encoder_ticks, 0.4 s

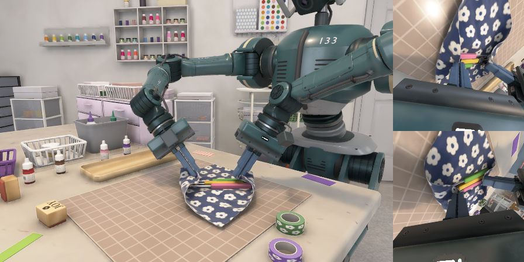R joints 87 36 -106 81 -47 63 -23, 476 -89 43, -25 59 -77, -69 44 57, 2. L joints 98 23 -117 120 -126 50 158, 401 -10 38, 34 -35 -87, 61 -62 49, 2. Torso joints 272. Base. Camera 889 360 271, -67 -71 -21, -73 68 -1
3040,2463,843,2967,1509,2762,1787,2,3168,2314,712,3418,620,2614,3841,2,272,0,0,2048

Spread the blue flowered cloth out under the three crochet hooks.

3020,2463,852,2958,1525,2764,1763,3,3142,2319,723,3413,593,2621,3840,3,271,0,0,2048
